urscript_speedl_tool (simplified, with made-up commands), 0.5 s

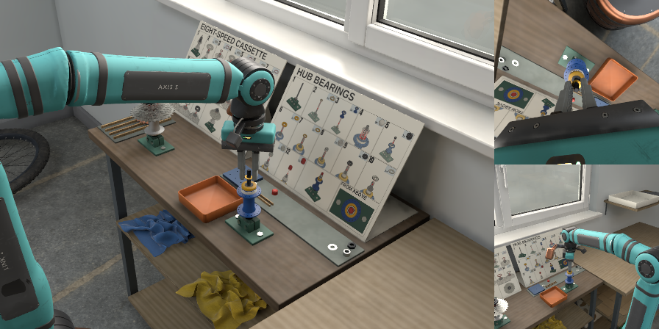R 2 714 1074, 0 100 0, -99 0 14, 17. Camera 873, 0 54 84, 100 0 0

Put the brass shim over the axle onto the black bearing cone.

speedl(in_tool([-0.001, 0.000, 0.017, 0.00, 0.00, 0.00]), a=5)
rq_move(222)
